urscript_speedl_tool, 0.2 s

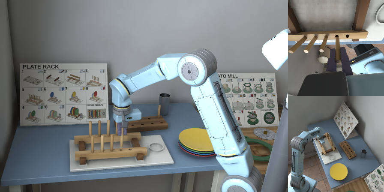R -50 649 1109, 0 100 0, 92 0 39, 10. Camera 1638, 3 40 92, 100 -6 0

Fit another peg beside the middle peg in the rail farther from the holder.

speedl(in_tool([-0.001, -0.003, 0.009, 0.02, -0.01, 0.00]), a=5)
rq_move(255)
